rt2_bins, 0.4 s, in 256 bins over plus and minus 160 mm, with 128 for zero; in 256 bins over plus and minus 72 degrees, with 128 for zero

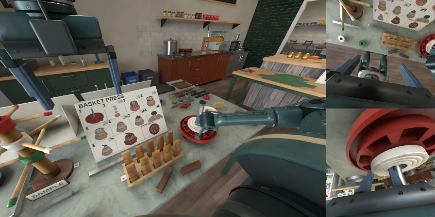R 389 -513 78, 36 -61 -71, 86 52 0, 42. L 352 -12 430, 0 0 -100, 0 -100 0, 110. Base. Camera 106 -45 530, 71 -42 -57, -51 -86 0

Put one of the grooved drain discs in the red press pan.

0 128 128 127 127 129 128 123 128 128 128 128 128 128 0 128 128 128
